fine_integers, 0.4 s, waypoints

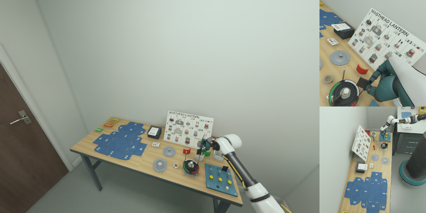R 518 -408 1008, 9 26 -96, 99 -14 6, 0, tips 15 37 124, 16 57 125, 6 44 67, -10 42 60, -21 40 54. Base. Head -12 27. Camera 80 -25 1592, 87 -18 -45, -21 -98 0
51791,-40825,100776,-22418,-19711,-3583,0,1525,3715,12388,1588,5741,12523,643,4396,6697,-994,4168,5952,-2117,4038,5413,0,0,0,-2094,4707

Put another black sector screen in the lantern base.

51858,-40803,99656,-22415,-19702,-3584,0,1546,4128,12277,1601,5319,12401,638,4400,6713,-1013,4214,5855,-2083,4039,5377,-6,-5,-2,-2094,4707
